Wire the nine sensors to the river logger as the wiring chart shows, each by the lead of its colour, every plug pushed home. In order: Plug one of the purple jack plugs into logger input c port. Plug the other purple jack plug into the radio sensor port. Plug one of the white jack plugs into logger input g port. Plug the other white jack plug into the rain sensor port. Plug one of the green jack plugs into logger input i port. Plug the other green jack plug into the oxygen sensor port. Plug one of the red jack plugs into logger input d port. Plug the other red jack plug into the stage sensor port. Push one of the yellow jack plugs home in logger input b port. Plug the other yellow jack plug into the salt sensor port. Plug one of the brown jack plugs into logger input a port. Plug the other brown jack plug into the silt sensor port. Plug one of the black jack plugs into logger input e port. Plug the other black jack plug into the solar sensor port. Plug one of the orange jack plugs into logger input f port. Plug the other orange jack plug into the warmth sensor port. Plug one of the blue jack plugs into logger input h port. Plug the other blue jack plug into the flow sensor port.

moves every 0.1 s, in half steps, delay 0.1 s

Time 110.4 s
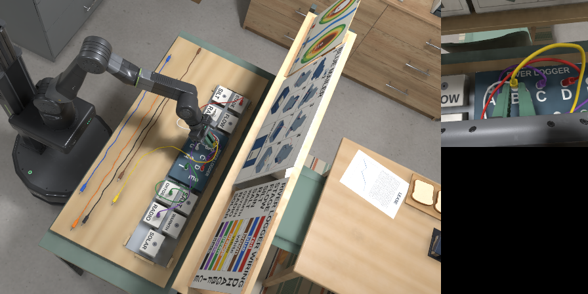C564 R554891430552582475457500410011e440815473

hold
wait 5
R497504501
R497510501
R498516499
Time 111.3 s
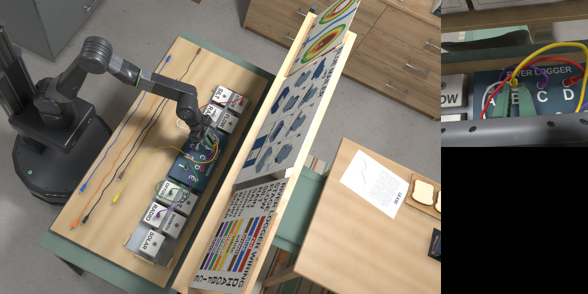C564 R554892430552582475457500410011e441815473

R498520499
R498522499
R497526501
R497532501
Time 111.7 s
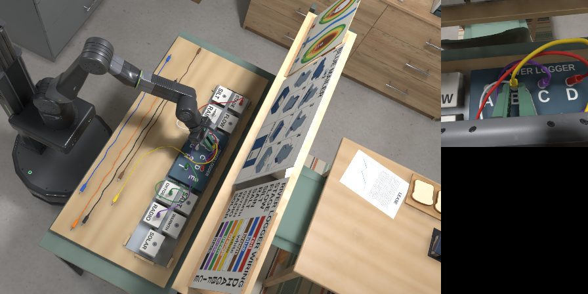C564 R554896430552582475457500409011e442816473

R497532501
hold
R498520499
R500510500
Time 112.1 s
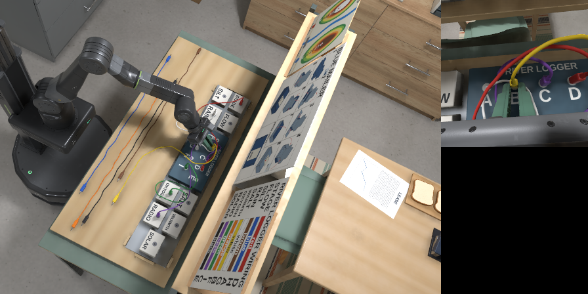C564 R554898430554580474458500409011e442816473

R498502499
R498500499
R497500501502500501500
hold
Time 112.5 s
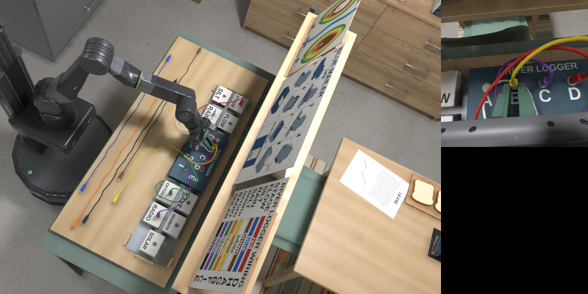C564 R554898430552582475458500409011e442816473

hold
R497496501
R497494501
R497500501
R497506501
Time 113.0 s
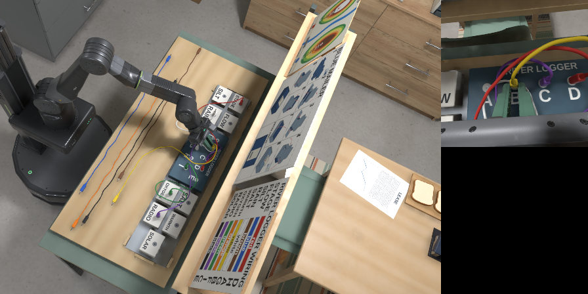C564 R554897430552582475458500409011e442816473

hold
hold
R498500499
R498494499501500503510
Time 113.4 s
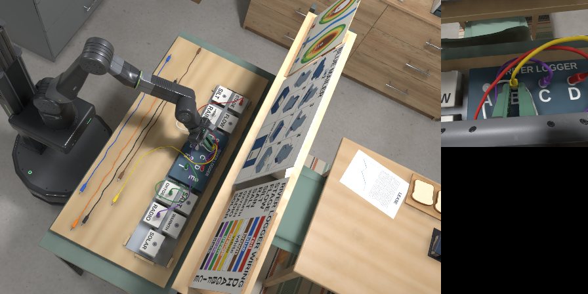C564 R554897430553581475458500409011e442816473

R497494501500500500508
R497494501500500500500
hold
hold
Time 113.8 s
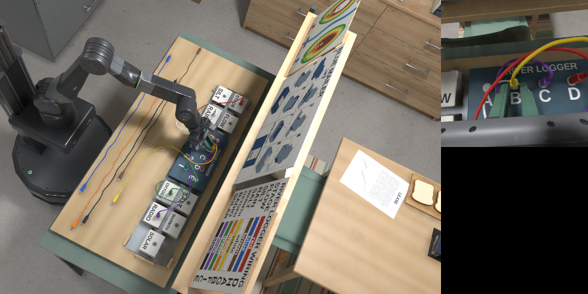C564 R554897430552582476458500409020e442816473

hold
R498498499
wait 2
R496500499504500510500
R496500500511500522500
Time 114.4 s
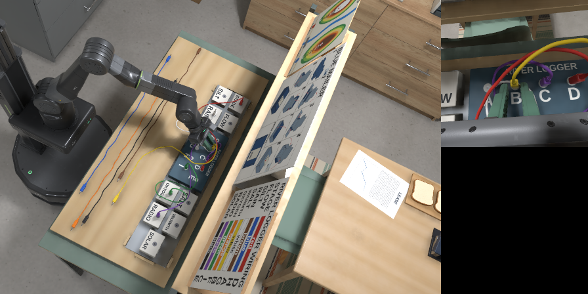C564 R554897430551583476458500409019e442816473

R495500502514500529500
R495498502515500532500
R495500502514500534500
R493500501516500535500
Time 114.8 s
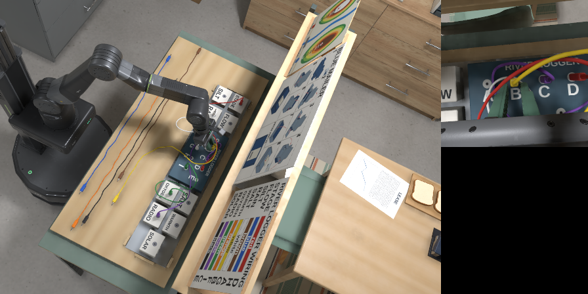C564 R553897431531594486458500409019e449821471

R493500501516500535500
R494502500515500532500
R496514500509500521500
R498522499504500510500
